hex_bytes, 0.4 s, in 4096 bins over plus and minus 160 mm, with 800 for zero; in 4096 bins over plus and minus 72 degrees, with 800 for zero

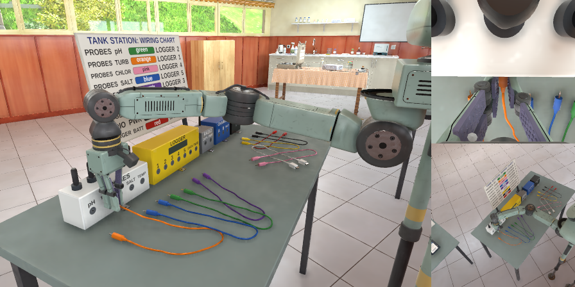R -254 383 640, 1 100 0, 46 0 89, 12. Base. Camera 436, 0 34 94, 100 0 0

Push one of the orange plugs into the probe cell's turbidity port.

8B2801804800800800FFF7FB7FF800
